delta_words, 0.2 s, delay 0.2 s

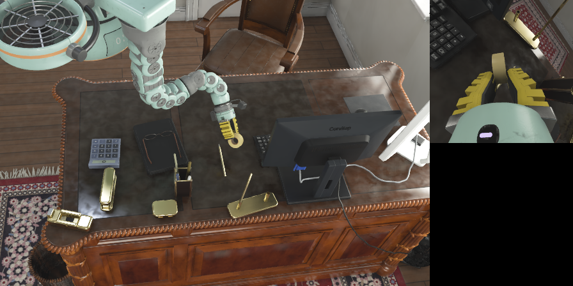R 174 1388 1109, 34 69 -64, -44 -48 -76, 15. Camera 1503, 6 79 61, 100 -8 0

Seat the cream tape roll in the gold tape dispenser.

R left 10 up 20 near 106 tipnear 5 cw 4 tipleft 11 close 8
